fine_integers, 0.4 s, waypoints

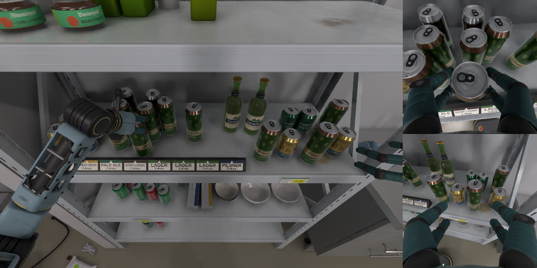R 396 -425 221, 83 18 -53, 21 -98 -1, 76, tips 19 -46 131, 19 46 131, -19 46 131, -19 -46 131. L 576 224 155, 69 -6 -72, -9 -100 0, 52, tips 19 34 131, 19 -34 131, -19 -36 131, -19 35 131. Base. Head 0 45. Camera 135 0 556, 70 0 -71, 0 -100 0
39585,-42541,22133,-26458,-2710,-14663,7629,1855,-4617,13093,1857,4632,13130,-1857,4634,13129,-1857,-4630,13129,57588,22435,15484,28829,-1377,11576,5210,1925,3384,13050,1857,-3446,13091,-1857,-3562,13091,-1857,3511,13079,0,0,0,-6,7865

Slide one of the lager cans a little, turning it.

39540,-42548,22161,-26466,-2707,-14673,7640,1855,-4612,13067,1857,4652,13110,-1857,4652,13110,-1857,-4648,13110,57686,23771,15731,27143,-5829,10851,3724,1862,1717,12710,1857,-821,12423,-1857,-829,12424,-1857,864,12425,-4,-13,3,6,7861
